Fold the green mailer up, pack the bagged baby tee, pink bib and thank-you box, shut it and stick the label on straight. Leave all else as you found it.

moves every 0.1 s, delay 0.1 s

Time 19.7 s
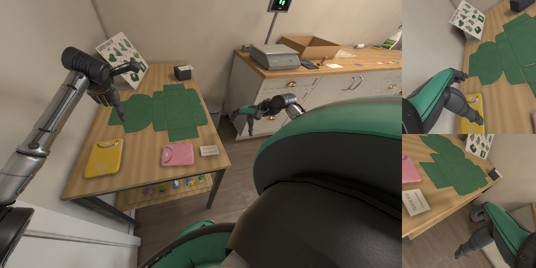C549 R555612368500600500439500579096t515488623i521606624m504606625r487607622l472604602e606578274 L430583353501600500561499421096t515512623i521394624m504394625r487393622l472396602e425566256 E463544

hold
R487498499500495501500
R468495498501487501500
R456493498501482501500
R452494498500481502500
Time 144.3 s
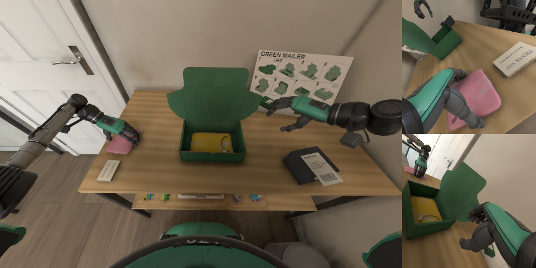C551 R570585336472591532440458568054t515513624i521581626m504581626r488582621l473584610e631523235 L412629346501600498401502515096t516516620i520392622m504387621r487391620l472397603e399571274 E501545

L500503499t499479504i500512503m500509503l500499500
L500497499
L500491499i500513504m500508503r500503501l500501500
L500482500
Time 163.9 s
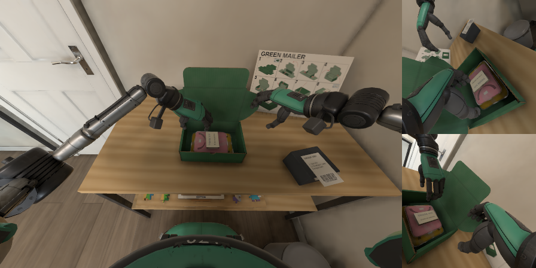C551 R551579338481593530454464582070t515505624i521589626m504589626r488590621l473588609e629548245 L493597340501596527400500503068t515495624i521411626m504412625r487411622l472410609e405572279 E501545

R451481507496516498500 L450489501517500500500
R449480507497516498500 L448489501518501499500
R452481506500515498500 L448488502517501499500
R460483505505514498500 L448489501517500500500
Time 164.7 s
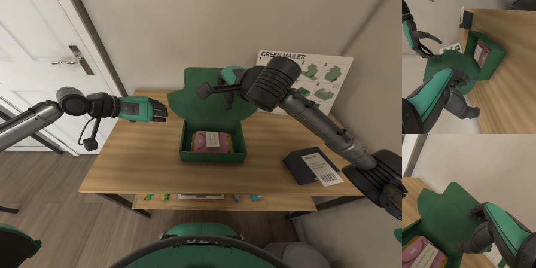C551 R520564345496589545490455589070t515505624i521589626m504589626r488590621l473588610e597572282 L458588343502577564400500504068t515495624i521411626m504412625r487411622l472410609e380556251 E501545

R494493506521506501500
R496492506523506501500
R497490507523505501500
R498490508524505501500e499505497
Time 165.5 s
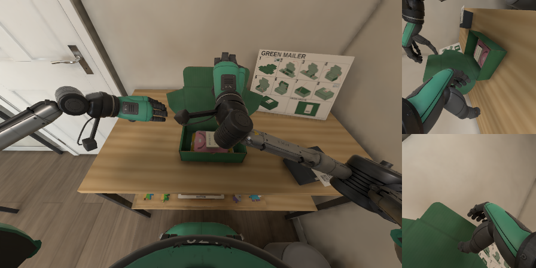C551 R516556351503553585502415553070t515505624i521589626m504589626r488590621l473588610e594576280 L458588343502577564400500503068t515495624i521411626m504412625r487411622l472410609e380556251 E501545

hold
L500500500
R500500501t500502500m500498500r500498500l499502499
R500503511501500500500t500503500m500499500
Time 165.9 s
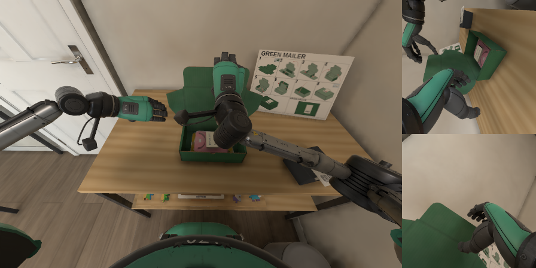C551 R516556351503553585502415553070t515505624i521589626m504589626r488590621l473588610e594576280 L458588343502577564400500503068t515495624i521411626m504412625r487411622l472410609e380556251 E501545

R499507523503500500500t501509500i500497500m500498499r500496500l499500500
R498513527504500500500t500503500i500498500m500496500
R499518523506500500500i500496500m500497500l499501499
R500520515509500500500t500504500i500499500m500499500
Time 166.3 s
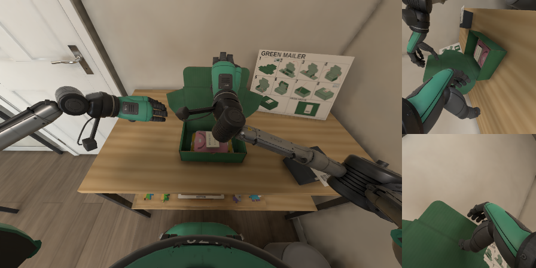C551 R516560360504549587502413549062t515510624i521588626m504587625r488586621l473585610e593577280 L458588343502577564400500503068t515495624i521411626m504412625r487411622l472410609e380556251 E501545

R500523506511500500500t500508500i500496500m500496500l499500499e501506493
R500521500513500499500r500498501l499500499
R500517497515500499500r500498501l499501498
R500515495516500499500t500503500i500489501r500498501
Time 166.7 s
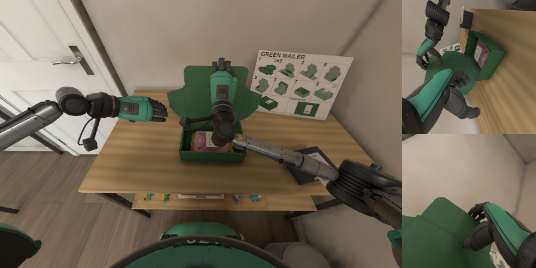C551 R516563363504530595501404530064t515517624i521596625m504596626r487591621l473581611e593580279 L458588343502577564400500503068t515495624i521411626m504412625r487411622l472410609e380556252 E501545

R500514494516500499500r500498500l500502499
R500515491515500500500t500499500l500503500
R500514487513500500500t500493500i500499500m500489499r500499500l500504500
R499521483508500500500t500486500i500504500m500492499r500502500l500506499
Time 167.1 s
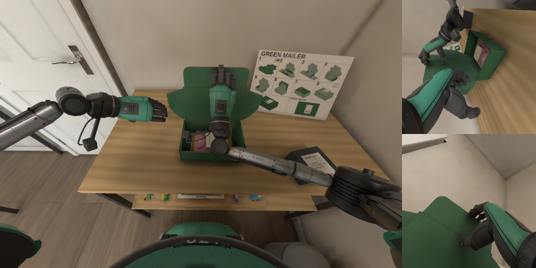C551 R516566359504505600500400505060t515518624i521586626m504599626r488589622l472585610e592582276 L458588343502577564400500503068t515495624i521411626m504412625r487411622l472410609e380556251 E501545

R499527481t500487500l501504499e499507493
R500531482497500500500i500503500m500483500l500504499
R500534484492500500500m500475502
R500532488486500501500m500462503
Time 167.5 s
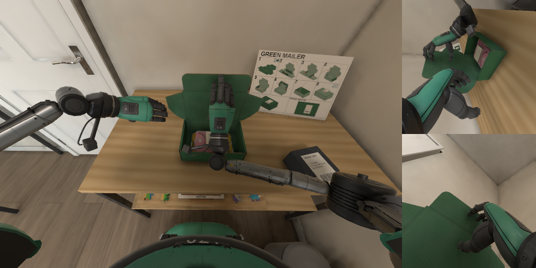C551 R515574351503500600500400500087t515504624i521590626m504622620r487591622l473592608e592585273 L458588343502577564400500503068t515495624i521411626m504412625r487411622l472410609e380556252 E501545

R500529494480500501500m501452504
R500513497481500501500m500492500
R500508496481500501500m500507501
R500504496487500501500i500499500m500510501
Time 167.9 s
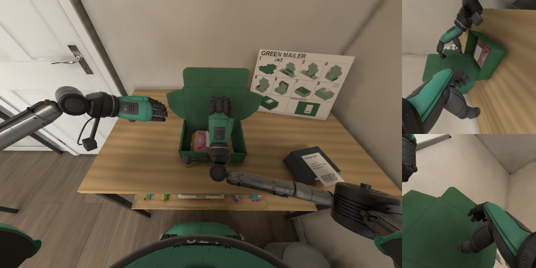C551 R515585347503526596501404526068t515504624i521591626m504582625r487591622l472592608e594587268 L458588343502577564400500503068t515495624i521411626m504412625r487411622l472410609e380556251 E501545

hold
R500500500499500500500
hold
R500499501t500502500i500499500m500498500r500498500l500498501
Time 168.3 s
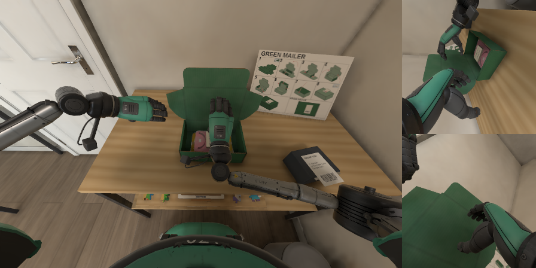C551 R515586347503534594501406534072t515504624i521590626m504590625r487591622l472592608e594587268 L458588343502577564400500503068t515495624i521411626m504412625r487411622l472410609e380556251 E501545

R500483501497500500500t500503500m500499500r500497500e502494507
R500462503493500500500t500511500i500495500m500497500e504489512
R500449504492500500500t500501500i500498500m500499500e502488514
R500448505491500500500m500499500e498488516
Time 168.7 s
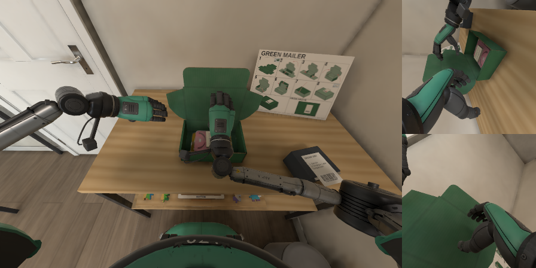C551 R515576348503540591501408540062t515510624i521587626m504588625r488588622l472590609e595583272 L458588343502577564400500503068t515495624i521411626m504412625r487411622l472410609e380556251 E501545

R499455509492499500500e494488518
R499464516493499500500e493488519
R501476526495500501500e492489517
R502487533497500501500t500502500i500499500m500498500r500498500l500499500e493490514
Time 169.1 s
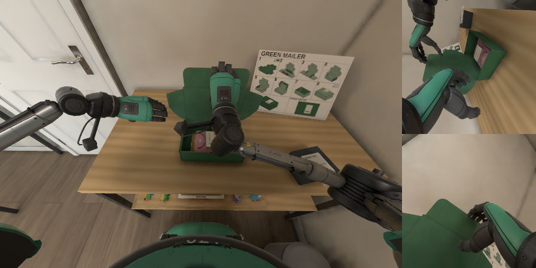C551 R515558354503550586501414550066t515506624i521587626m504587625r488588622l472590609e592578280 L458588343502577564400500503068t515495624i521411626m504412625r487411622l472410609e380556251 E501545

R501500528t500503500m500499500r500497500l500497500
R501512518t500512500i500494500m500497500
R501521509502500500500t500501500i500498500m500498500
R500525503503500500500
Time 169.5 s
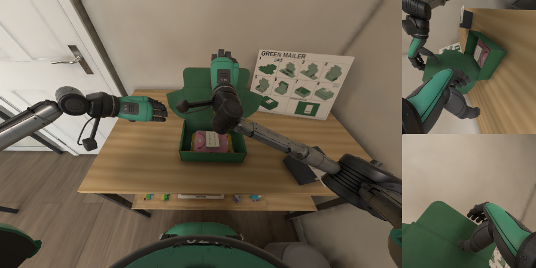C551 R516560364503552585502415552056t515513625i521583626m504585625r488585622l472587609e591578280 L458588343502577564400500503068t515495624i521411626m504412625r487411622l472410609e380556251 E501545

R500518501
R500509500
hold
Ri500497500
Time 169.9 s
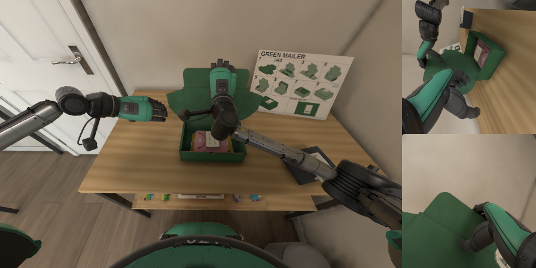C551 R516565364503549587501413549061t515509624i521587625m504585625r488585622l472592607e591580279 L458588343502577564400500503068t515495624i521411626m504412625r487411622l472410609e380556251 E501545

R500506501500500500500l500494502
R500507499505500500500i499496500l500493502
R501508495512500500500l500492502e503504493
R501509493517500500500l500491503e503506492
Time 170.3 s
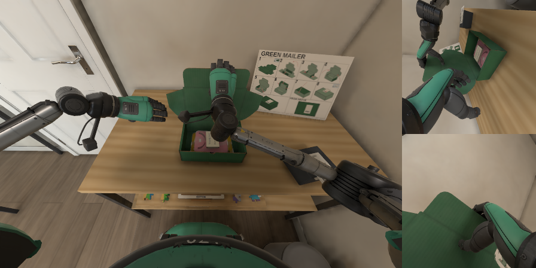C551 R516565364504544590501410544061t515509624i521586625m504585625r488585622l472592608e592580278 L458588343502577564400500503068t515495624i521411626m504412625r487411622l472410609e380556251 E501545

R500510493518500501500i500496500e501507492 Le499496500
R500512493518500501500l500490503e499507493
R500513494518500500500t500498500i500498500m500502500r500502500
R500517491517500500500t500495500i500500501m500504500r500504500l501490503 L500501501500500500500
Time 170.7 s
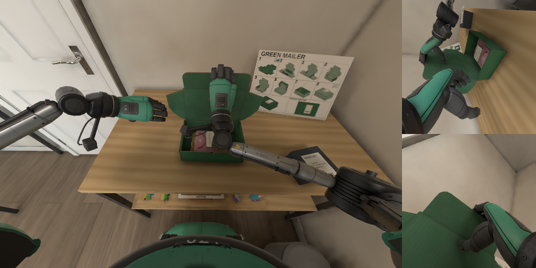C551 R516565360504518598500402518061t515509624i521586625m504585625r488585622l472592608e592583276 L458588343502577564400500503068t515495624i521411626m504412625r487411622l472410609e380555252 E501545

R500521487515500501500i500500501
R500518490509499502500i500499501l501488504
R500509497504499502500t500499500
R500504500t500501500i500501500
